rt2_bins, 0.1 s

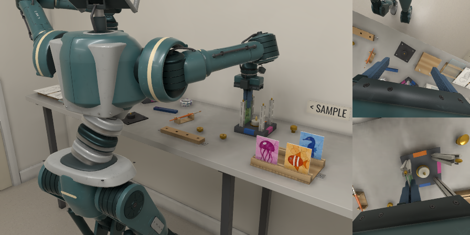R 564 -286 106, 0 -1 -100, -11 -99 1, 2. L 367 255 285, 0 0 -100, 0 100 0, 110. Base. Camera -747 -707 562, 81 47 -35, 50 -87 -1

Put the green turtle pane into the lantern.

0 128 129 128 129 129 128 225 128 128 128 128 128 128 0 128 128 128
